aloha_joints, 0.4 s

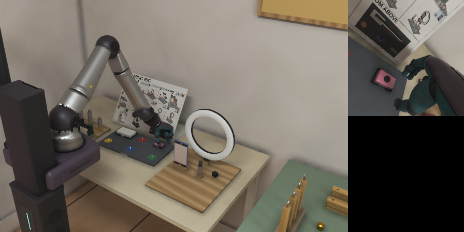R joints -8 55 -20 107 -21 -19 23, 572 -87 797, -1 -16 -99, 100 -4 0, 50, tips 15 15 124, 24 79 125, 6 79 125, -10 40 66, -22 39 60. Torso joints 703. Base. Camera -679 -1016 1781, 72 50 -47, 58 -81 2
[-0.131, 0.958, -0.350, 1.861, -0.369, -0.324, 0.399, 0.52, 0.015, 0.015, 0.124, 0.024, 0.079, 0.125, 0.006, 0.079, 0.125, -0.010, 0.040, 0.066, -0.022, 0.039, 0.060, 0.703, 0.000, 0.000, 0.000]

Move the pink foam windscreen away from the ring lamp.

[-0.566, 1.204, -0.775, 1.846, -0.001, -0.221, 0.326, 0.52, 0.015, 0.014, 0.124, 0.024, 0.080, 0.125, 0.006, 0.079, 0.125, -0.010, 0.040, 0.066, -0.022, 0.039, 0.060, 0.703, 0.000, 0.000, 0.000]
